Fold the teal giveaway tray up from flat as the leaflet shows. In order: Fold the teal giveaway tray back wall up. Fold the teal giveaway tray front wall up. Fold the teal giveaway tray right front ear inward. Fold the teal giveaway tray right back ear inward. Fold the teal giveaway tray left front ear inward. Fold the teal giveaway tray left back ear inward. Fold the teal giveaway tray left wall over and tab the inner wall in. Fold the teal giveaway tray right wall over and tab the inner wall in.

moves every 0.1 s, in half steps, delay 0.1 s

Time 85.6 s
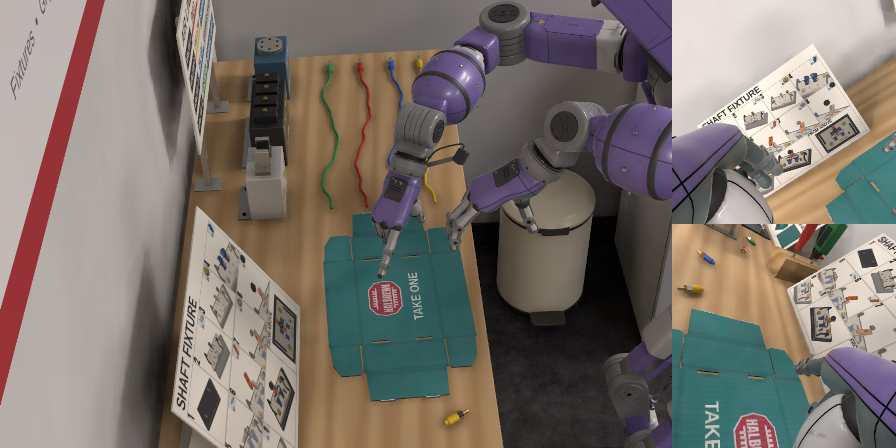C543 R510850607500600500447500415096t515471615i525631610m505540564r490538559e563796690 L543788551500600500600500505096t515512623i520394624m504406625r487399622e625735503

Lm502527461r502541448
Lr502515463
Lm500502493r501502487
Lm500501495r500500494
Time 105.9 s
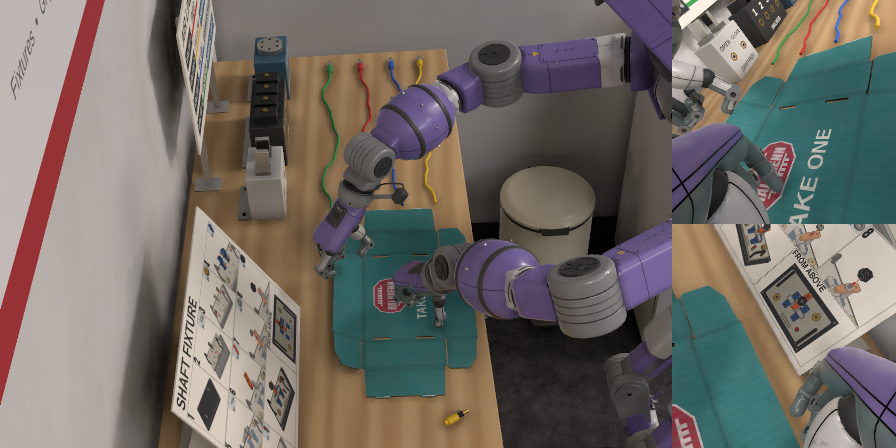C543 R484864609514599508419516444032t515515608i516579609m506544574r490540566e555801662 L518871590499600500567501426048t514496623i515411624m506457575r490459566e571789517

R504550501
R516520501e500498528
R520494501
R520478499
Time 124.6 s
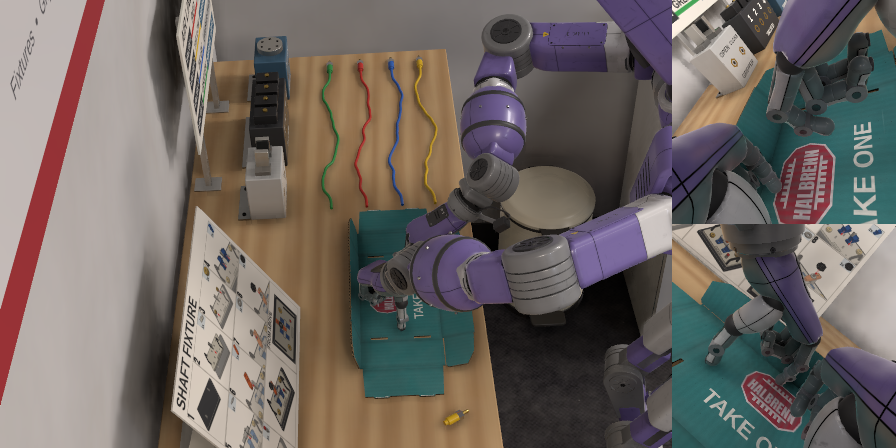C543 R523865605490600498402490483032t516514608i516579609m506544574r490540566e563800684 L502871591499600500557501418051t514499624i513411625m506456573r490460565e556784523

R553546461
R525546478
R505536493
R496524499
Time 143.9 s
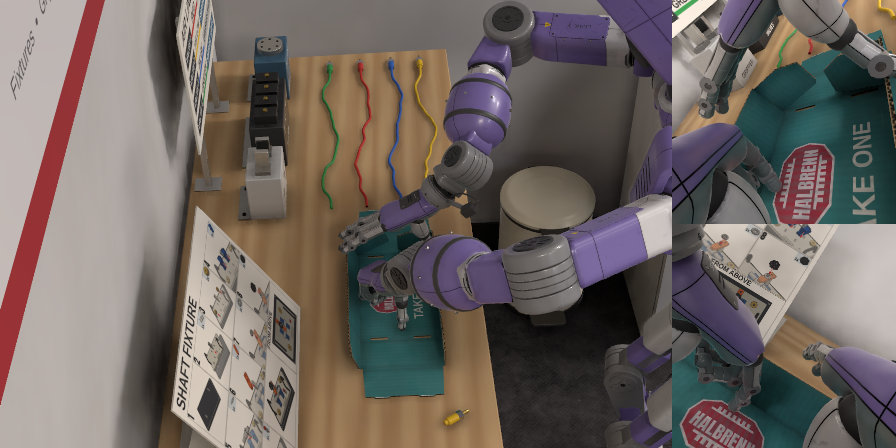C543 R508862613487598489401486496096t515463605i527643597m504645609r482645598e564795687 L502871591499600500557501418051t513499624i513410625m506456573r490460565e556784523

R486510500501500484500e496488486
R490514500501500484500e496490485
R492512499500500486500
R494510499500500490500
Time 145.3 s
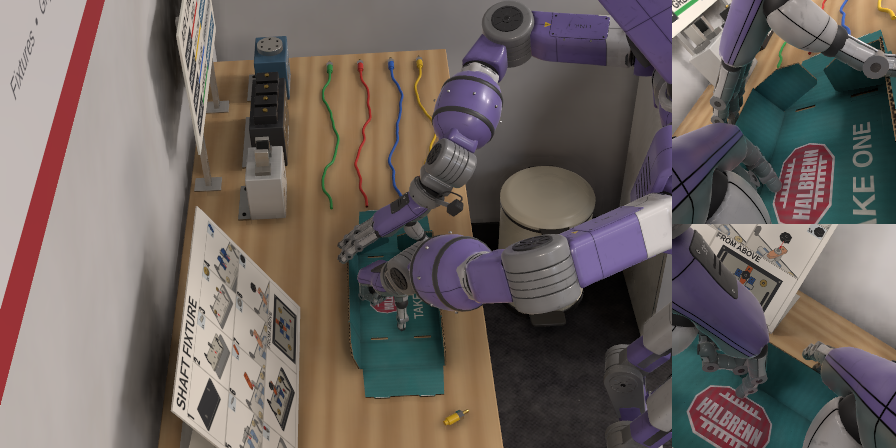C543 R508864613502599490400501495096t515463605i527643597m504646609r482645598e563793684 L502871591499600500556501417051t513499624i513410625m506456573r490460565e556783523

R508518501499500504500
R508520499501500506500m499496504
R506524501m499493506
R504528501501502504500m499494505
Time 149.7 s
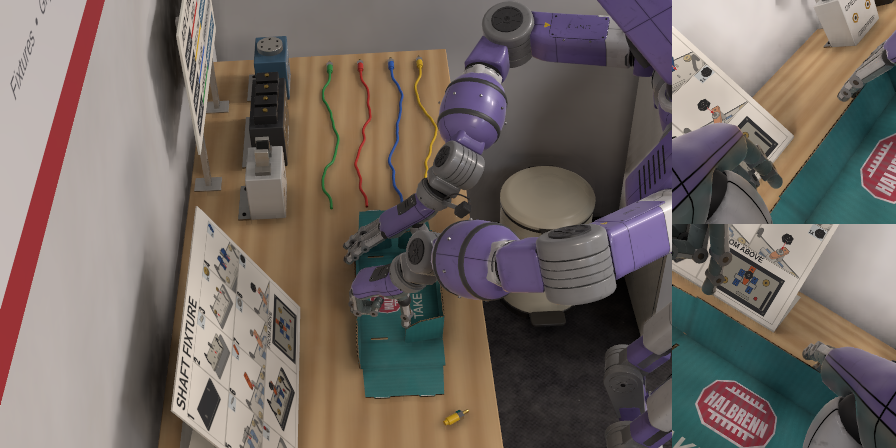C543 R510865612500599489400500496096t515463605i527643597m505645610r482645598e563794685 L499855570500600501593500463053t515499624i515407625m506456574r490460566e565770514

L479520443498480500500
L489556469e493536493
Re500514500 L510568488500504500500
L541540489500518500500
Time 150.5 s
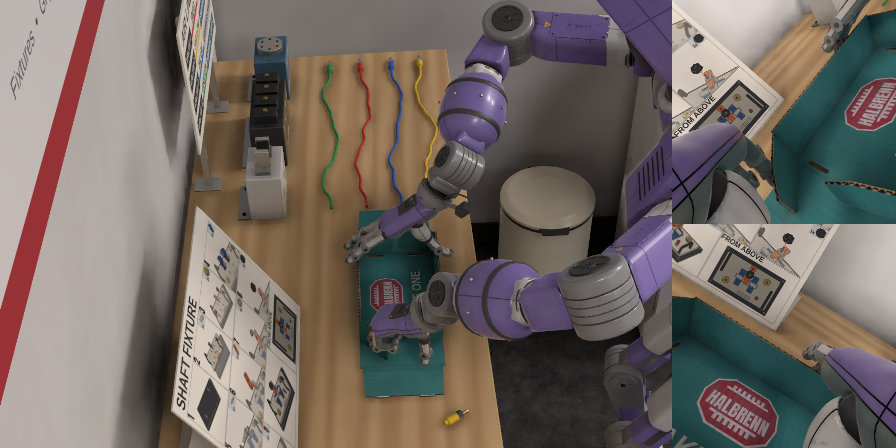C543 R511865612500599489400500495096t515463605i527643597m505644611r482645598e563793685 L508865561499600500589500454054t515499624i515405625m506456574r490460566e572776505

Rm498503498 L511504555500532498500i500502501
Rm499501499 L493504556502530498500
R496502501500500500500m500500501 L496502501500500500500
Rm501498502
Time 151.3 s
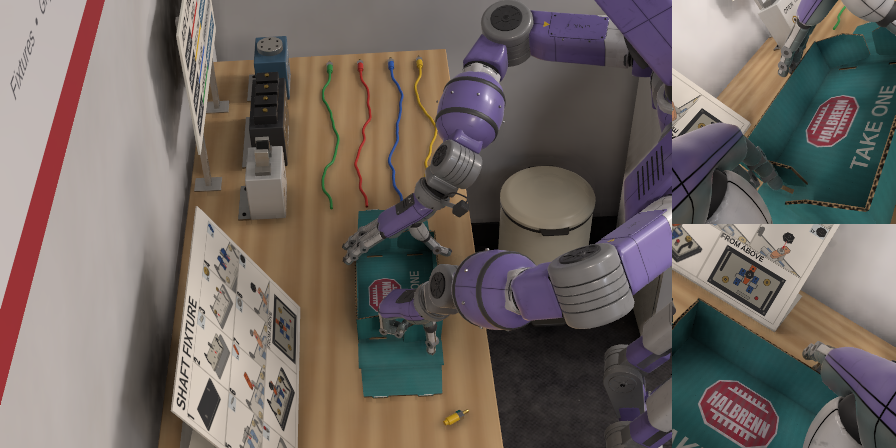C543 R510865612502599489400501495096t514463606i527643597m504645610r482645598e563793685 L511865568500600500581500441053t515499624i515408626m506456574r490460566e570774508

R502508500m500499500 Li501499499
R502522502501500506500m499501499
R503534504502502510500m498502498 Li501498499
R503536506501502508500m498503497 Li500498500
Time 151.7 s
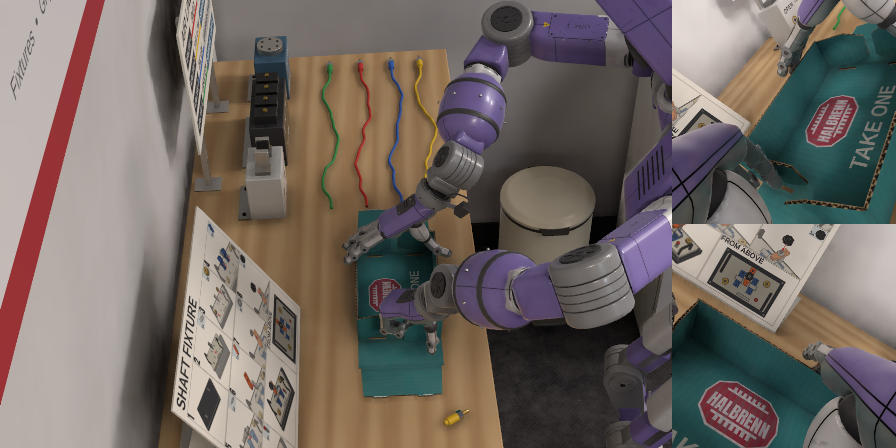C543 R510865612500599489400499495096t515463605i527643597m505644610r482645598e563793685 L511865568500600500581500441053t515499624i515408625m506456574r490460566e570774508

Rm500502499 L493504505500502498500
L476504530500512498500
Rm501498503 L462504557500522498500
Rm502494506 L473496547500518500500e462472557
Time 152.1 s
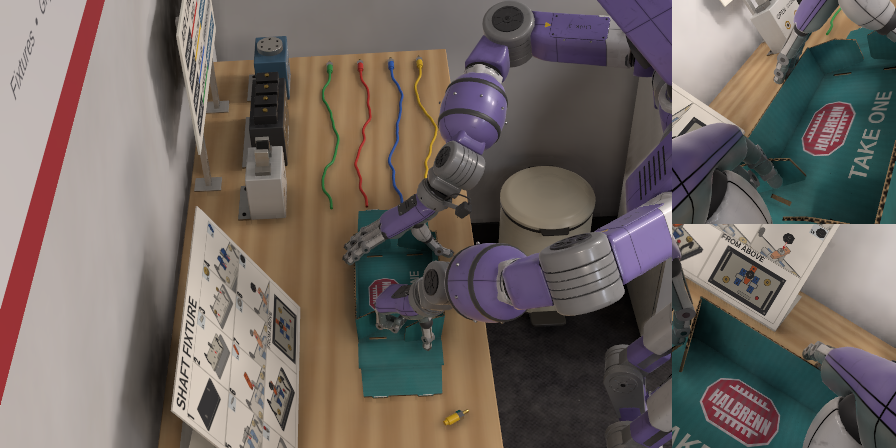C543 R511865612500599489400500495096t515463605i527643597m504649607r482645598e563793685 L509866573500600500577499436053t515499624i515406625m506456574r490460566e567772512

Rm502491508 L502478512e508486497
L527462481502496500500e540486457
Rm499493506 L532448471502488500500e552486447
L523458480500488498500
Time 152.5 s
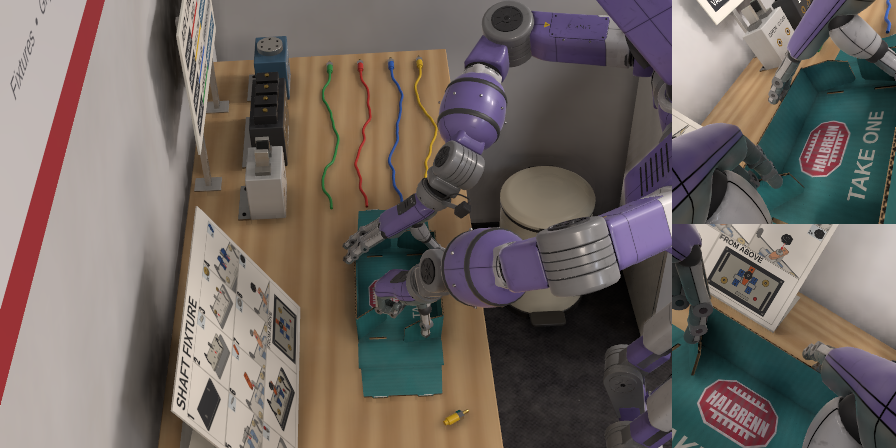C543 R510865612500599489400499496096t516463605i527643597m505646610r482645598e563793685 L509861575500600500574500433053t515499624i515406625m506456574r490460566e566767515

R501536504 L509482493i500501500
L500500498
hold
L496502499500500500500
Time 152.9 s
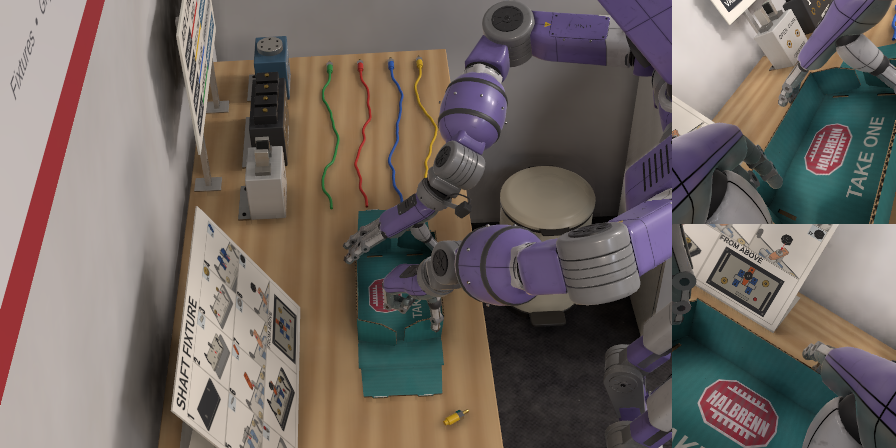C543 R510865612500599489400499496096t516463605i527643597m505645611r482645598e563793685 L513855572500600500578500437053t515499624i515407625m506456574r490460566e571766510

hold
L496502501
hold
L495502495500492498500t500496498i500507494
L496502486501478496500t500491493i500512486
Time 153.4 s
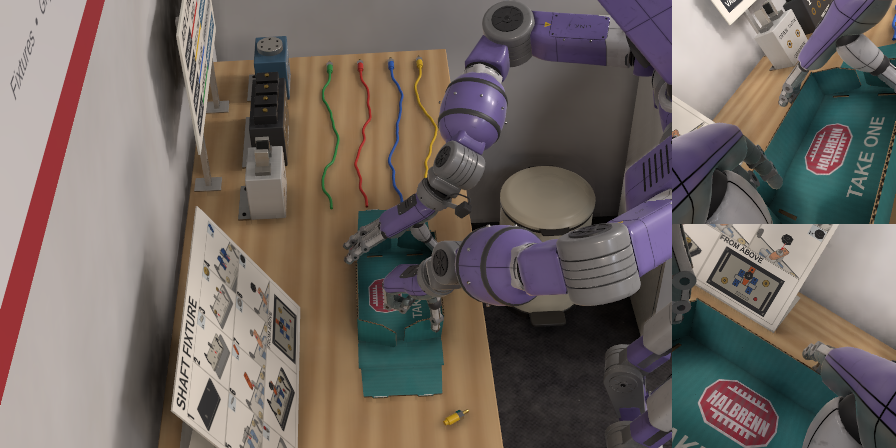C543 R510865612500599489400499495096t516463605i527643597m505644611r482645598e563793685 L513855572500600500578500437053t515499624i515407625m506456574r490460566e571766509

L495500481505468495500t500487485i500511485
L495500479505466495500t501486493i500505502m500500499r500500499
L495502479503466493500t500501497i500500498m499500500r500501500
L495500479503466493500t499500497i500501499r500501500
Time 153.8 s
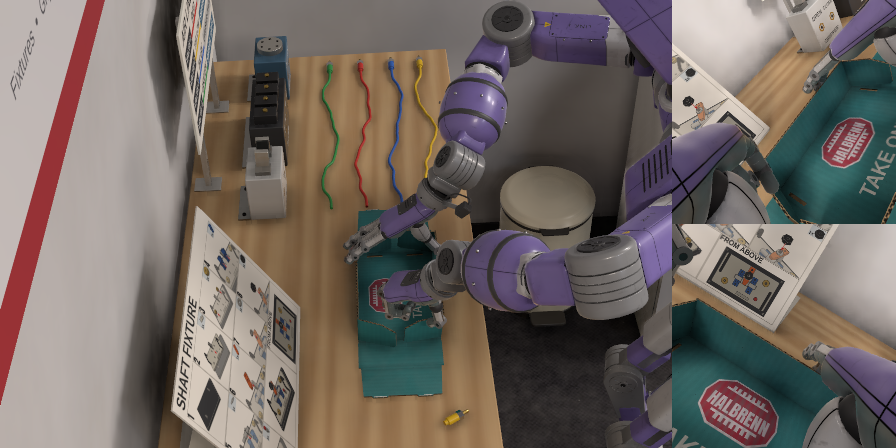C543 R510865612500599489400499495096t516463605i527643597m505644611r482645598e563793685 L513855569503600503588499452034t516487614i515420611m506456574r490460566e574769506

L495500479503464493500t500492494i502510493m500500498r500500499
L495500479503466493500t500501498i500499498m501500500r500499500
L495502479503466493500t500500501i500501499
L495500481503466495500t500494500i500506498m500500498r500499498
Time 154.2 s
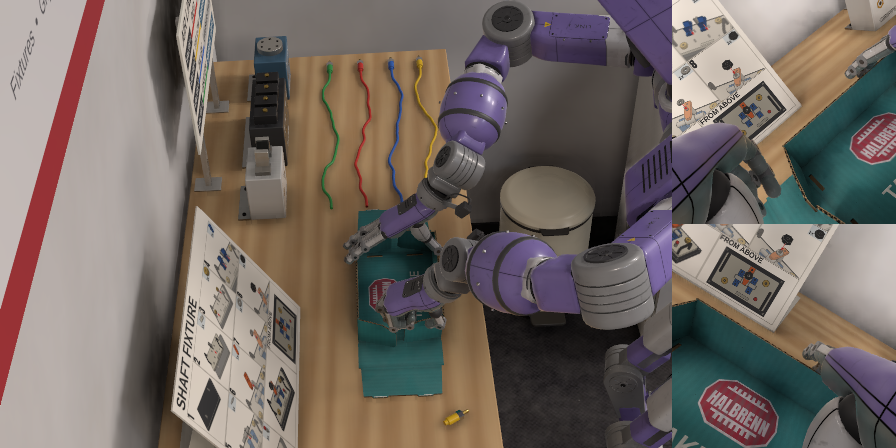C543 R510865612500599489400499495096t516463605i527643597m505644611r482645598e563793685 L513854564507600507598495480025t516481610i516426611m506456573r490460565e576771504

L497502480503466495500t500501500i500499500m500500501r500500501
L497502478503466493500t500495498i500504498m500500499r500500499
L495502479503466493500t500506497i499493499m500500502r500501501
L495502479503466495500
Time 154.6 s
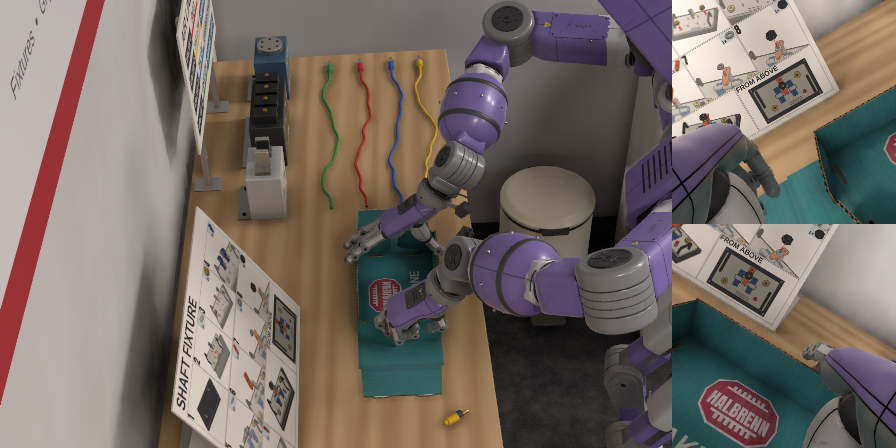C543 R510865612500599489400499495096t516463605i527643597m505644611r482645598e563793685 L513854560508599511600492503025t515481611i516426610m506457573r490459565e577771503

L495506479503466495500r500500501
L495508479503466493500
L495510479503466493500
L495514479501466496500
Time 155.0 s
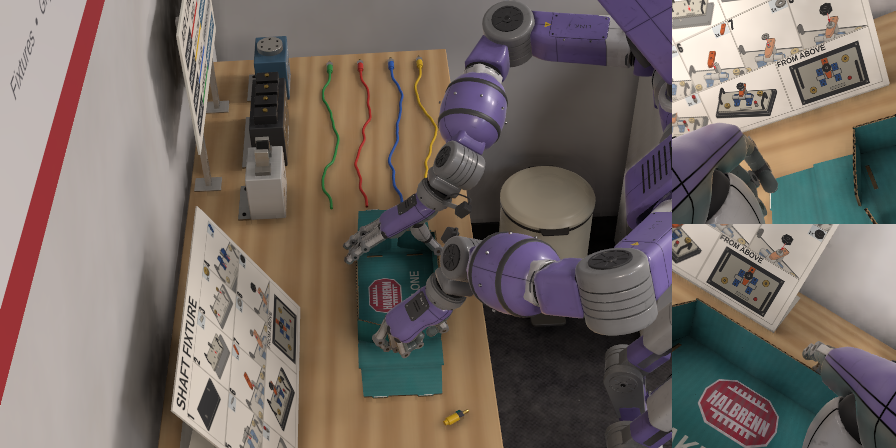C543 R510865612500599489400499495096t516463605i527643597m505644611r482645598e563793685 L513855555508598517594487532032t515486608i516421609m506456574r490460566e576772503

L492520477500464498500
L492524475500464498500
L492528477500466500500
L492532477500466500500
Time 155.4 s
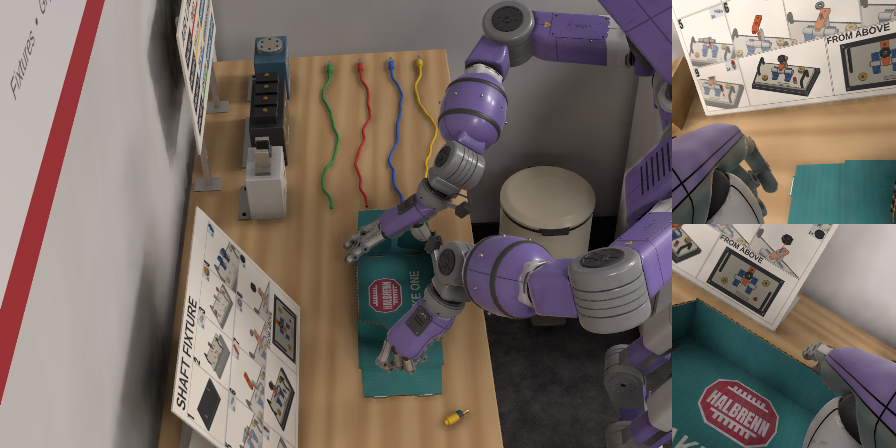C543 R510865612500599489400499495096t516463605i527643597m505644611r482645598e563793685 L512858551506598520583484553032t515486608i516421609m506456574r490460566e574773504

L493526483500472500500
L495512493
hold
hold
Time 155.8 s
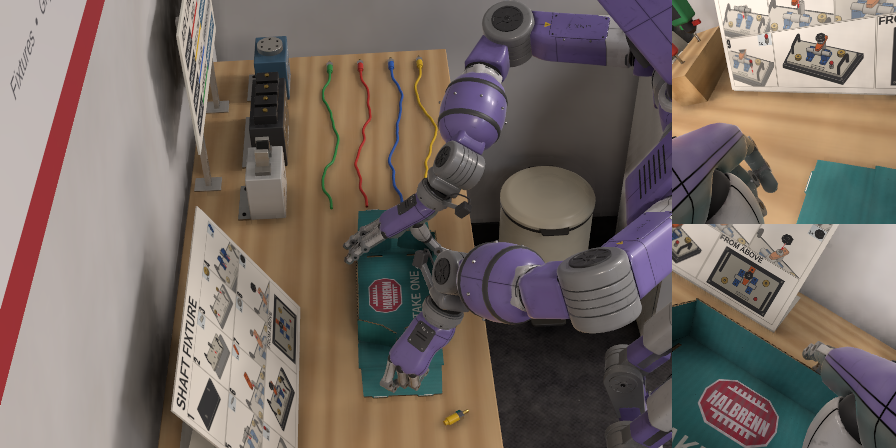C543 R510865612500599489400499495096t516463605i527643597m505644611r482645598e563793685 L511863547501598521569484570032t515486608i516421609m506456574r490460566e572774506

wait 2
L494502501500500498500
L492502501
hold
L496504499
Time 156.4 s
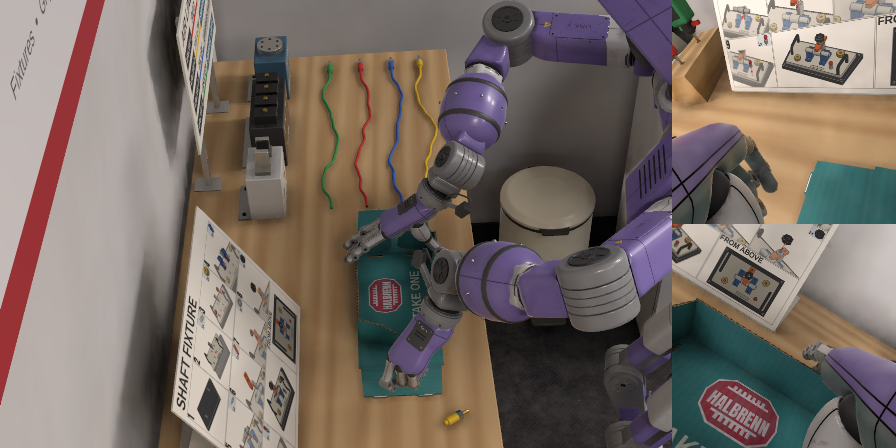C543 R510865612500599489400499495096t516463605i527643597m505644611r482645598e563793685 L511863547501598521569484570032t515486608i516421609m506456574r490460566e571774506

hold
hold
L498536502
L499566504500498500500
L497564505
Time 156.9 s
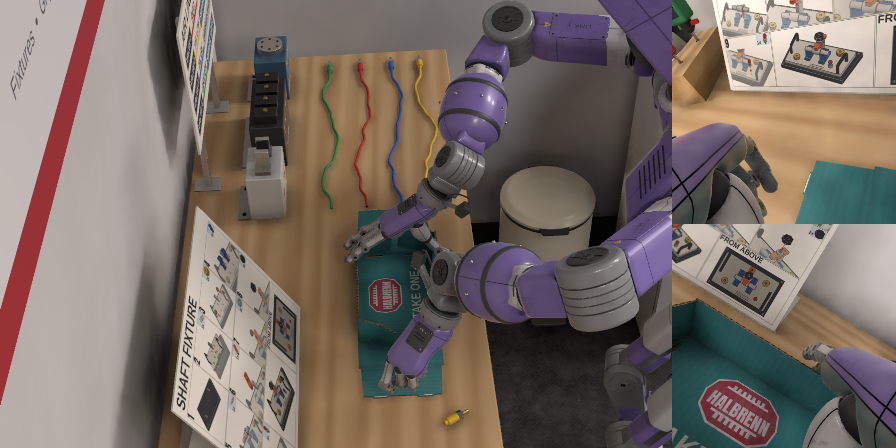C543 R510865612500599489400499495096t516463605i527643597m505644611r482645598e563793685 L511866547501598521569484570032t515486608i516421609m506456574r490460566e570775507

L497542505
L497522509
L496508515
L497506517
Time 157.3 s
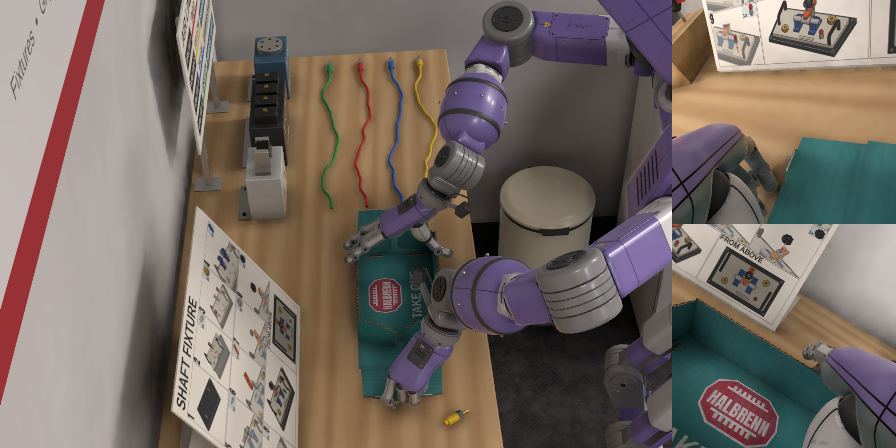C543 R510865612500599489400499495096t516463605i527643597m505644611r482645598e563793685 L511875548501598521569485571032t515486608i516421608m506456574r490460566e566779510

L497506517i500500501
L496502515
L496498513i500502502
L496492511i500504502
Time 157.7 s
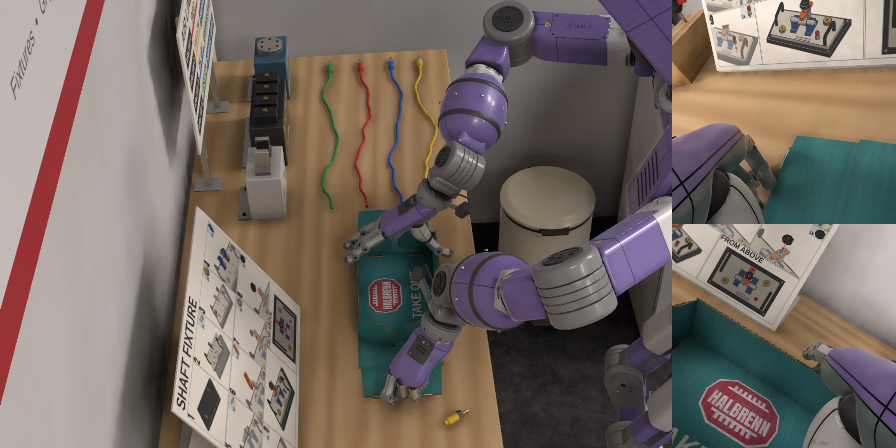C543 R510865612500599489400499495096t515463605i527643597m504644611r482645598e563793685 L511875550500598520568485572034t515486608i515418608m506456574r490460566e565778512

L496488511
L496482511i501507500
L496480513i501509499
L496480515i502510498
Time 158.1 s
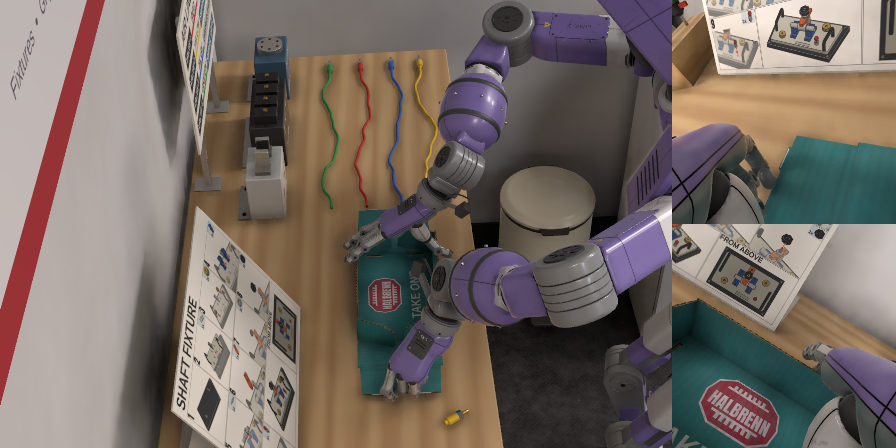C543 R510865612500599489400499496096t516463605i527643597m504644611r482645598e563793685 L511872551501598520568485572035t515486608i515415611m506456574r490460566e565777512

L495482517i502511498
L495484521i502511497e500496500
L496484523i502512497
L496486527496504499500
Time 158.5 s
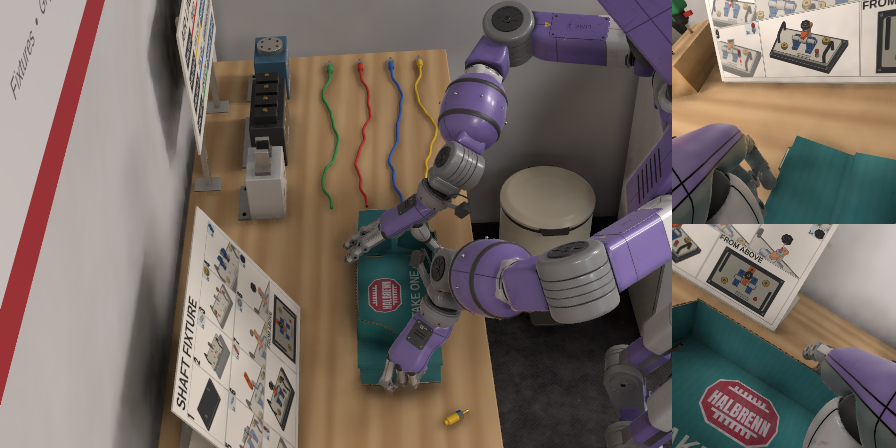C543 R510865612500599489400499496096t515463605i527643597m504644611r482645598e563793685 L511868552500598520568485572034t515486608i515417610m506456574r490460566e566775511

L495490529490504500500i502511498
L493496530489504498500
L491502530489502498500i501510500
L490508526489498498500
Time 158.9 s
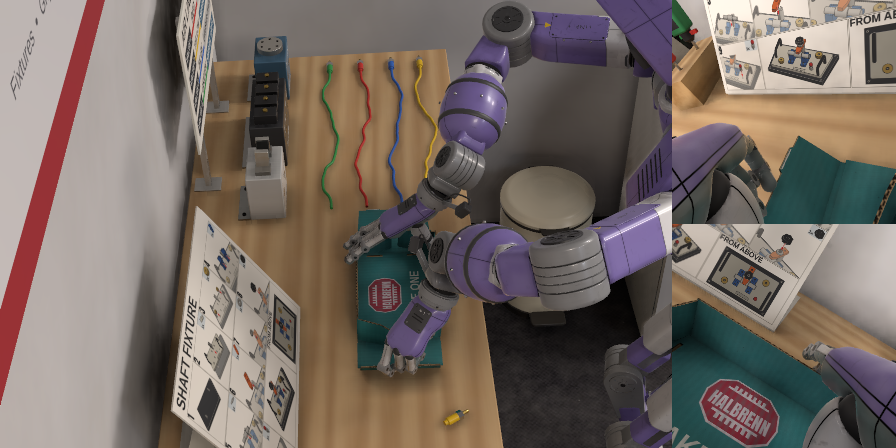C543 R510865612500599489400499496096t516463605i527643597m504644611r482645598e563794685 L510864556500599514568490572031t515486608i516422606m506456574r490460566e563773516

L491510520492498499500i500503502
L491504509496500501500i500500501
Li500498501
Li500497501
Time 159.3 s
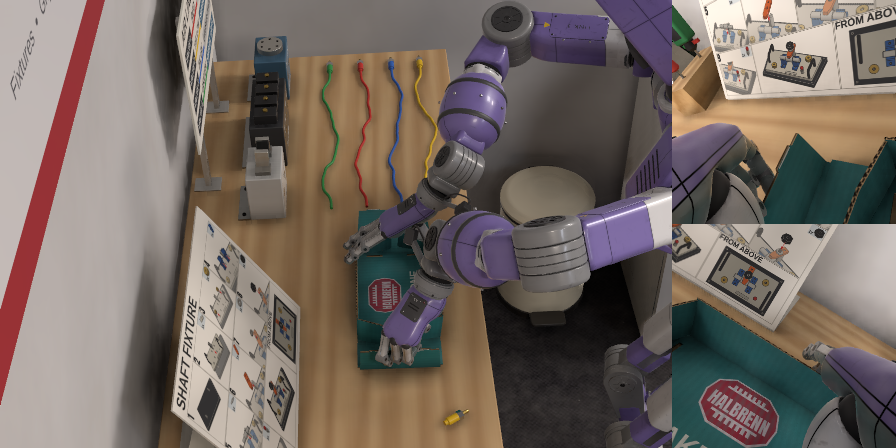C543 R510865612500599489400499496096t516463605i527643597m504644611r482645598e563794685 L509865559500600508567494574029t515486608i516428608m506456574r490460566e558773522

Li499497501
Li499497500
Li500497500
hold
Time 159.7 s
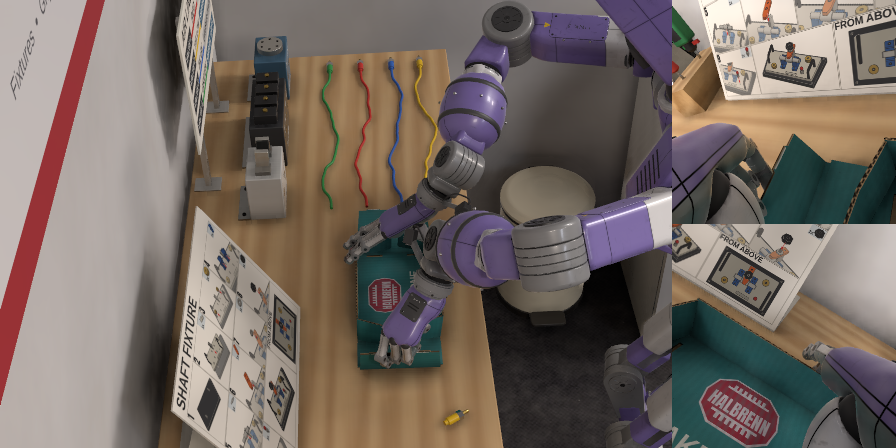C543 R510865612500599489400499496096t516463605i527643597m504644611r482645598e563794685 L508865559500600508567494574031t515486608i516423609m506456574r490460566e558773522

Lt501498499i500499500
L496502499498498500500t501495499
R499534504502500510500 L496504499496498499500
R499534504502500512500 L496506499494498499500t500496499
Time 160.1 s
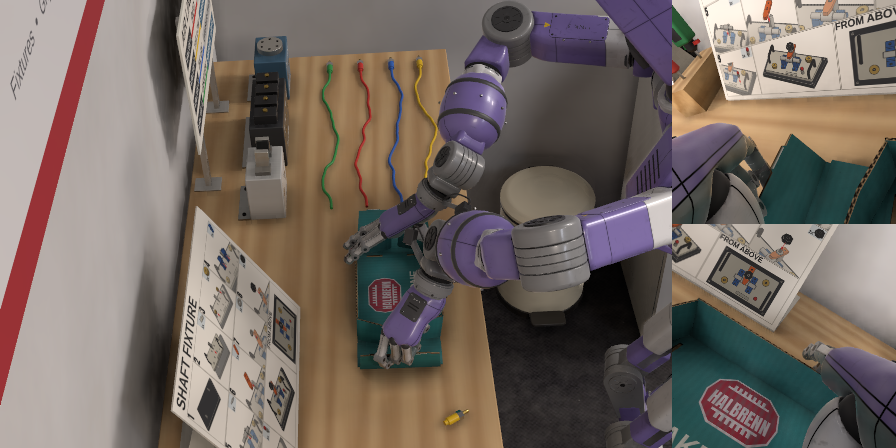C543 R510865612500599489400499496096t516463605i527643597m504645611r482645598e563794685 L508865559500600507567495574030t516484607i515421609m506456574r490460566e558773522

L498504498494496499500t500496500
R499534504m500503497 L497504496496496499500
Rm501504494 L497504496496498499500
Rm501505494 L497504496494498499500t500499500
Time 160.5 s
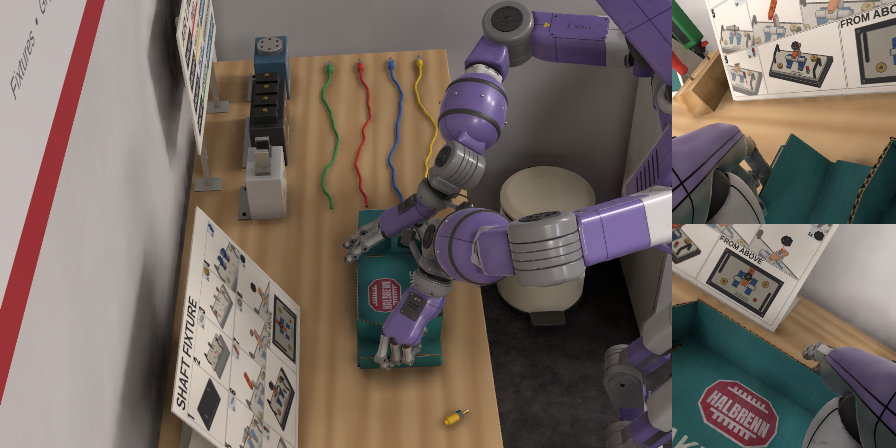C543 R510865612499599489400499495096t516463605i527643597m504644611r482645598e563794685 L508865558500600503565497576026t516479607i515420610m506456574r490460566e557773524

R499534504500502512500m500502497 L496504499494496499500
Rm500499502 Lt501499500
R496502501500500500500m500497504 L496502501500502500500t500503500i500502500
Rm500496505 L498502500502502500500t500502499i500503499m500500498r500500498
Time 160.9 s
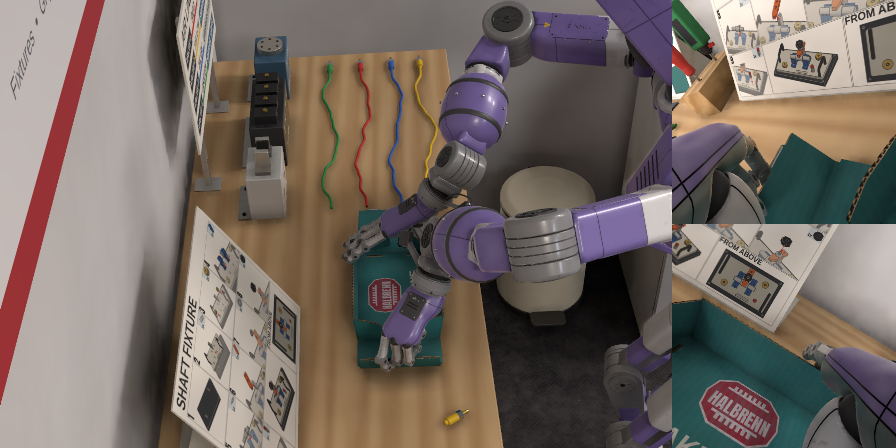C543 R510865612499599488400498496096t516463605i527643597m505648606r482645597e563794686 L508866558500600500563500577025t516478607i515420610m506456574r490460566e556773526

Rm499493508 Lm500500497r500500497
Rm499493507 L500500500m500500497r500500497
Rm499492506 Lt500499500m500500497r500500497
Rm500499500 Lt500497500i500504499m500500497r500499498
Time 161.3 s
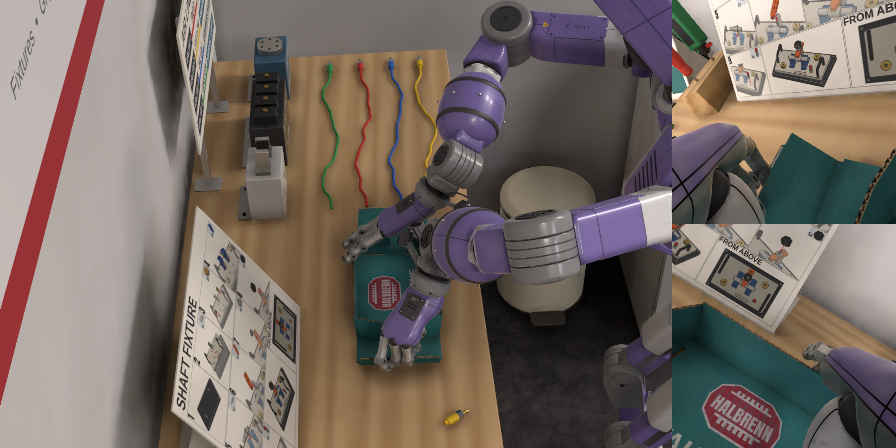C543 R510864612500599489400499495096t515463605i527643597m504645611r483645597e563793685 L508865558500600501564499577026t516480606i516422609m506456572r490460563e556772525

R500516502500500502500m500503496 Lt501490498i502511497r500499498
R503530504501500508500m500505494 Lt501484495i503518494m500500497r500499498
R503538504502502510500m501505494 Lt501484495i503517494m500500497r500500497
Rm501501499 Lt501488496i503516492m500500497r500499497
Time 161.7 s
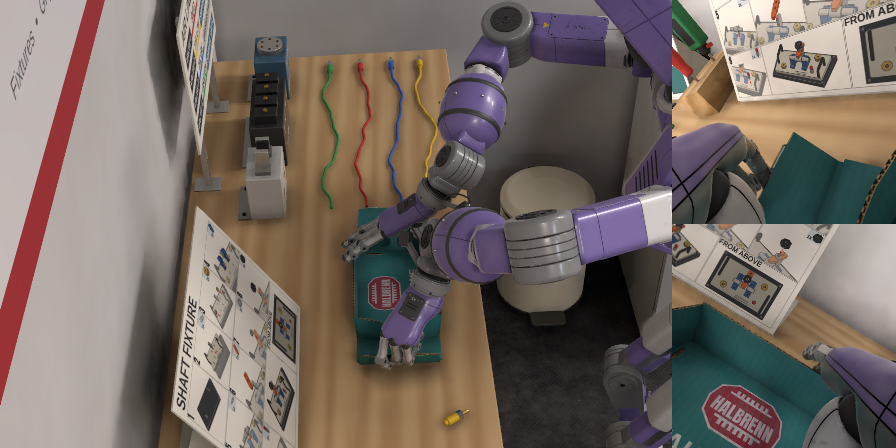C543 R510865612497599489400497495096t515463605i527643597m504646609r483645597e563794686 L508865558500600501564499577012t517470604i517430607m506456568r490458561e556772525

R499538504m500498503 L498506502t502489497i502511495m500500497
Rm500495506 L500506500498498500500t502491498i502509497m500499498r500499498
R499536504502500510500m500495506 Lt501491497i502511496m500499498r500499498
R499536504m500494506 Lt499491496i502514494
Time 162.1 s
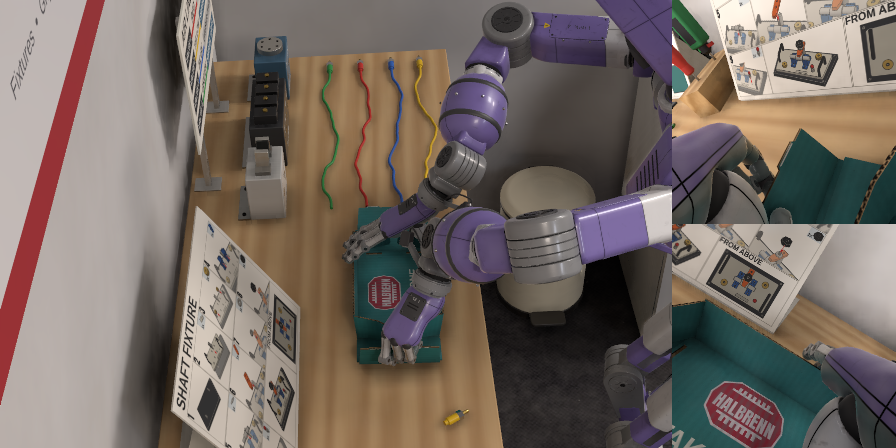C543 R510865612499599489400498496096t515463605i527643597m504648607r483645597e563794686 L509866558500600500563500577000t520459602i519439604m506456564r490457557e556773526

Rm500493507 Lt499490495i502516492
Rm500492506 Lt499489495i503516492
Lt499488493i503517490
Li501518489
